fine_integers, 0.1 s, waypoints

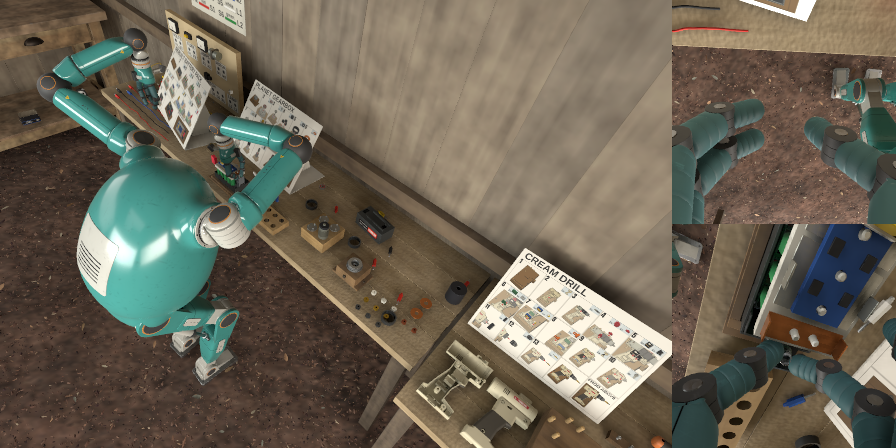R 347 78 88, 17 -9 -98, 89 44 11, 34, tips 0 -9 146, 12 74 147, -12 10 145. L 259 466 236, 0 0 -100, -2 -100 0, 27, tips 0 23 145, 12 -21 146, -12 -21 147. Base. Camera -307 -892 1075, 56 40 -73, 68 -73 11
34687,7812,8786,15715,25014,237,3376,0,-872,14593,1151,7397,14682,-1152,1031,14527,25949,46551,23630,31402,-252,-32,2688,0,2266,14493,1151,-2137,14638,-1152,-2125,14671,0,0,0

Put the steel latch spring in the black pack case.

34683,7813,8741,15556,25180,206,1894,0,-705,14396,1152,7340,14731,-1152,693,14407,25988,46544,23578,31417,-254,-45,2701,0,2278,14490,1151,-2149,14632,-1152,-2138,14665,54,-48,-1
